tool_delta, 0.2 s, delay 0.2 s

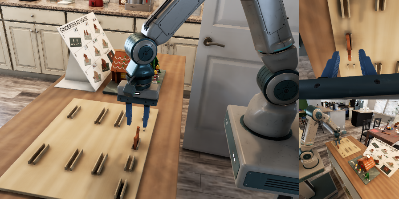R -12 417 640, 0 100 1, -99 0 16, 37. Base. Camera 513, 3 47 88, 100 -6 0

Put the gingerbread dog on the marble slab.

R503500504500501500500 B500500500
